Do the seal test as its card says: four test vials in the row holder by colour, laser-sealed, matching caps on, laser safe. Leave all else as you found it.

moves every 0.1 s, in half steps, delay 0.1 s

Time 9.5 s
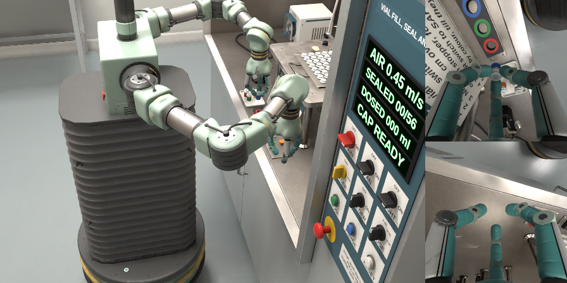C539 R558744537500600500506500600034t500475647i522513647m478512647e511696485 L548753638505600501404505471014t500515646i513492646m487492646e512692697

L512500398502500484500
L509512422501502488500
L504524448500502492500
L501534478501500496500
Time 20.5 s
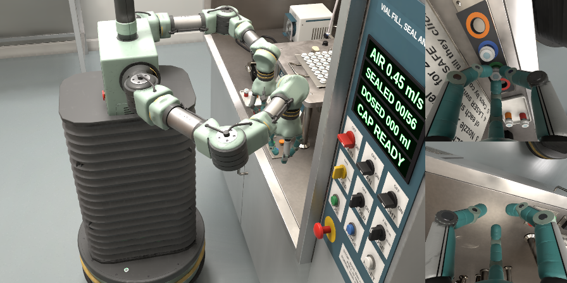C539 R558744537500600500506500600034t500475647i522513647m478512647e511696485 L552765623501600499407501464013t500514646i513493646m487492646e517702685

Lt500501500i501499500m499499500
L498494501t500502500i502499500m498499500
L497472503t500503500i503499500m498498500
L496452509i502499500
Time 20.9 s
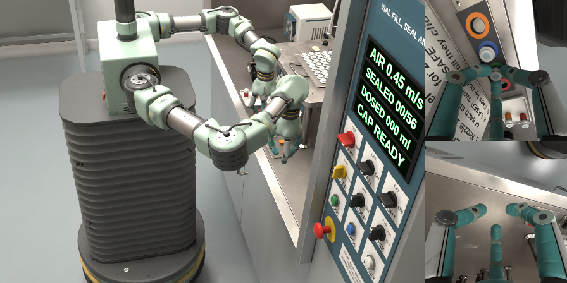C539 R558745537500600500506500600034t500475647i522513647m478512647e511696485 L552765623501600499407500464017t500516646i515491646m485492646e517702685

L494446535t500502500m499499500
L488454567
L484468599501500502500t500501500m499500500
L483478615e462492588
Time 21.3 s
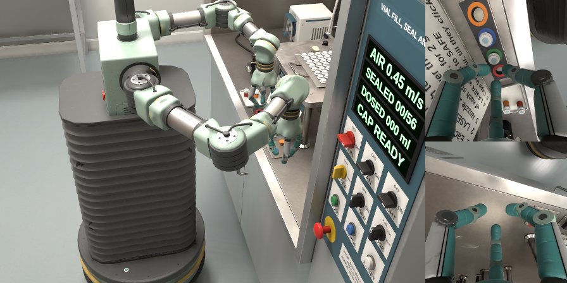C539 R558745536500600500506500600034t500475647i522513647m478512647e511696485 L551757628501600499407501464022t500519646i517491646m484490646e515696690

L483486623e456494590
L483488621e449496591
L486494608
L493502587502500500500
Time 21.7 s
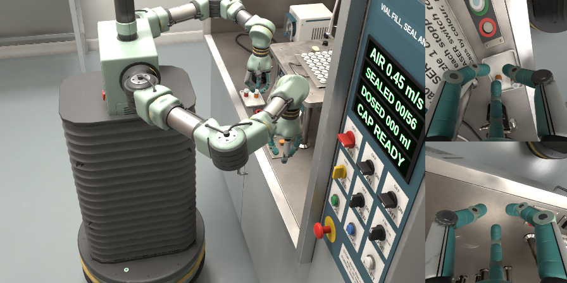C539 R558745537500600500506500600034t500475647i522513647m478512647e511697485 L548754650500600499407500464023t500519646i517491647m483490646e507694707

L503518554
L512528528
L510524509
hold
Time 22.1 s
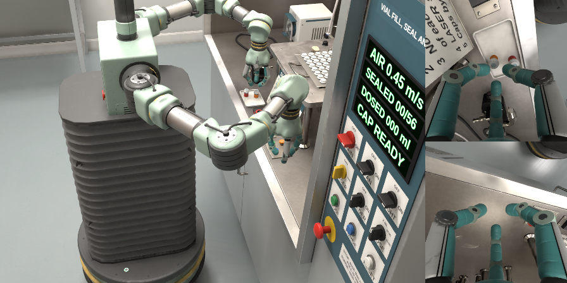C539 R558744537500600500506500600034t500475647i522513647m478512647e511696485 L549757662500600500407500464023t500519646i517491647m483490646e502694714

hold
hold
L496512499
L496528499
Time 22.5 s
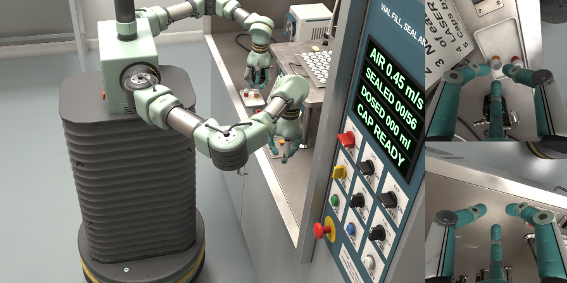C539 R558744537500600500506500600034t500475647i522513647m478512647e511696485 L550759662500600500407500464023t500519646i517491647m483490646e502695714

L496538499
L498532501
L498520501
hold
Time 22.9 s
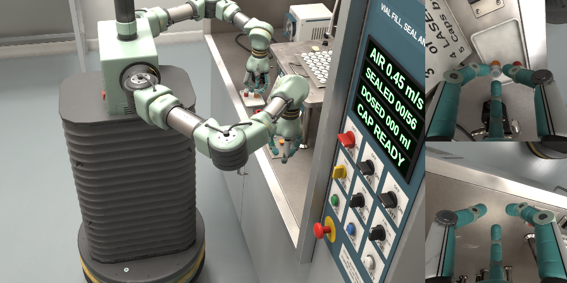C539 R558745537500600500506500600034t500475647i522513647m478512647e511696485 L549765662500600500407500464023t500519646i517491647m483490646e502699714

hold
hold
Lt500496500i496502500m504502500
hold
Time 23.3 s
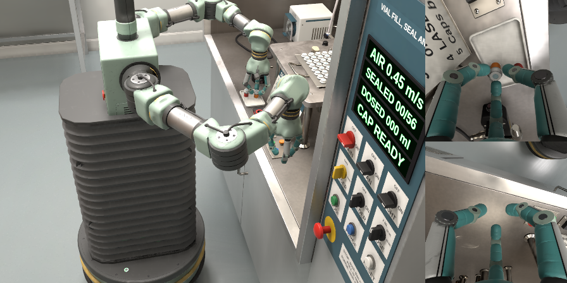C539 R558744537500600500506500600034t500475647i522513647m478512647e511696485 L549766662500600500407500464023t500519646i517491647m483490646e502700714

Lt500496500i496502500m504502500
Lt500496500i498501500m502501500
Lt500498499i496502498m504502498
Lt500495497i492505495m508505495
Lt500493495i488507493m511507493
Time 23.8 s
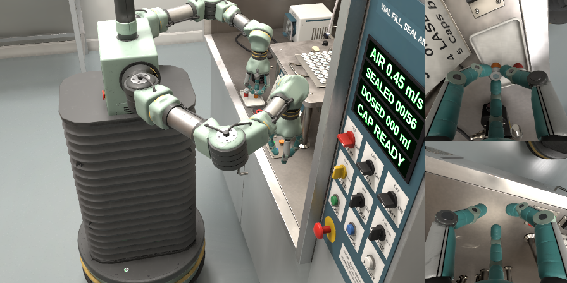C539 R558744537500600500506500600034t500475647i522513647m478512647e511696485 L549766662500600500407500464016t500515647i514492647m486492647e502700714

Lt500492496i489506494m510506494
L496486501
L490462500m509505496
L488440489500502498500
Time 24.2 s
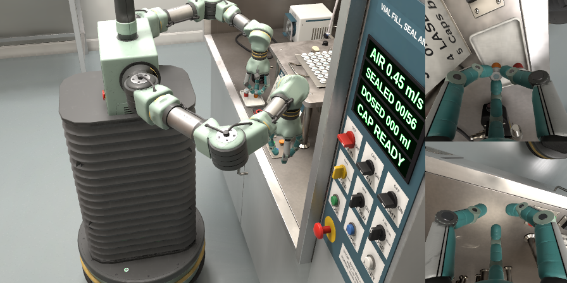C539 R558745537500600500506500600034t500475647i522513647m478512647e511696485 L549765662500600500407500464014t500515646i513493646m487493646e502699714

L487428470500506498500
L492440438501512496500
L502464406504520493500e541480434
L510486383504526491500e552498412
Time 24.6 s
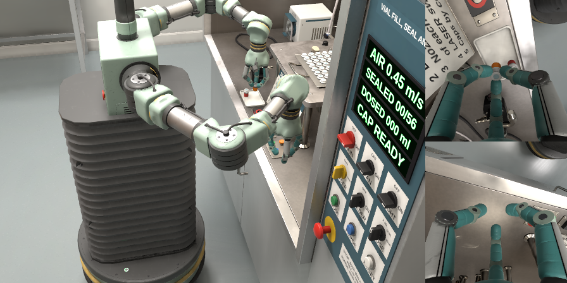C539 R558744537500600500506500600034t500475647i522513647m478512647e511696485 L548756658501600500406501466014t500515646i513493646m487492646e503692712

L513496376505528489500
L514498374505528489500
L513498376505528489500
L513498376505528489500
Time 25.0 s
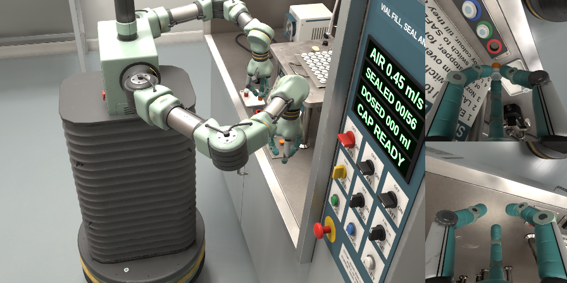C539 R559745536500600500506500600034t500475647i522513647m478512647e511696485 L550753634508600503402508484014t500515646i513493646m487492646e513691695

L513496376503528488500
L510504391502526490500
L507518419502520492500e514520425
L503534453
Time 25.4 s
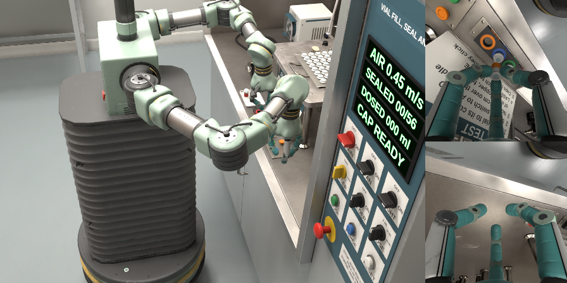C539 R558745536500600500506500600034t500475647i522513647m478512647e511696485 L554753611515599504401515502014t500515646i513493646m487492646e518689674

L500542482499504498500
L499534498
hold
hold
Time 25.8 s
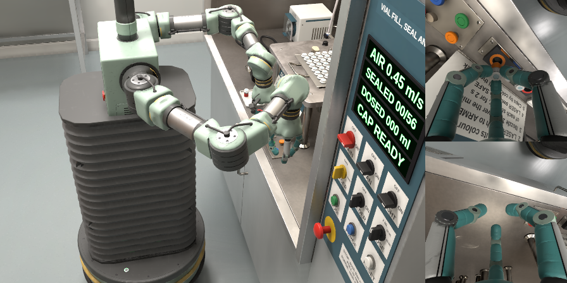C539 R558745537500600500506500600034t500475647i522513647m478512647e511697485 L554760605517599503402517507014t500515646i513493646m487492646e519694669

hold
L498498501t500492496i488506493m512507493
L498502500t500490495i486507492m513508492
L498506500m514508492
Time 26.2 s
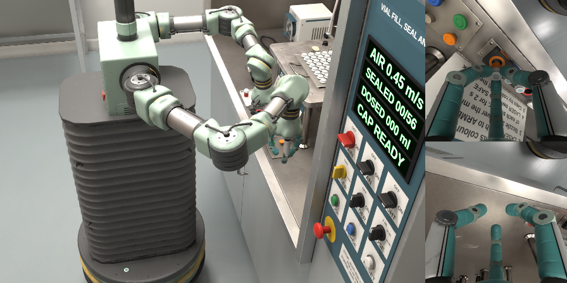C539 R558744537500600500506500600034t500475647i522513647m478512647e511697485 L554761605517598503402517507014t500515646i513493646m487493646e520695669

L498506500
L498504501
L496502501
L494500501
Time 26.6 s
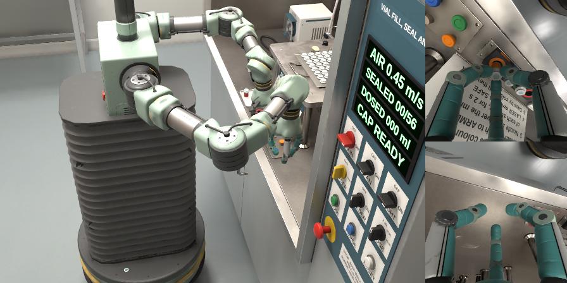C539 R558745537500600500506500600034t500475647i522513647m478512647e511697485 L554762605517598503402517506013t500515646i513493646m487493646e520696668

L494500501
L494498501
L496500501499500504500
L500502502500500510500
